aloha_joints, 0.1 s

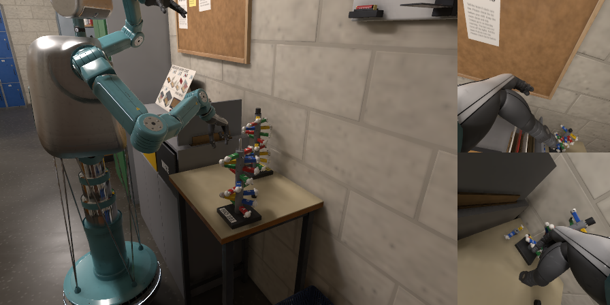R joints 27 51 -31 116 33 -73 27, 475 -291 163, 3 -13 -99, 98 22 0, 32, tips 15 15 124, 15 79 126, 6 44 74. L joints 106 27 -41 114 67 -102 120, 433 51 666, 31 -78 -55, -92 -39 4, 96, tips 15 12 123, 21 -106 124, 4 -106 125. Torso joints 388. Base. Camera -50 -1303 595, 45 81 -38, 87 -49 0
[1.851, 0.480, -0.712, 1.989, 1.169, -1.782, 2.089, 1.00, 0.015, 0.012, 0.123, 0.021, -0.106, 0.124, 0.004, -0.106, 0.125, 0.475, 0.883, -0.549, 2.027, 0.575, -1.281, 0.463, 0.33, 0.015, 0.015, 0.124, 0.015, 0.079, 0.126, 0.006, 0.044, 0.074, 0.388, 0.000, 0.000, 0.000]

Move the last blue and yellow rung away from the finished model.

[1.850, 0.480, -0.711, 1.989, 1.170, -1.781, 2.089, 1.00, 0.015, 0.012, 0.123, 0.021, -0.106, 0.124, 0.004, -0.106, 0.125, 0.518, 0.851, -0.613, 1.972, 0.578, -1.212, 0.316, 0.33, 0.015, 0.014, 0.124, 0.015, 0.080, 0.126, 0.006, 0.044, 0.074, 0.388, 0.000, 0.000, 0.000]
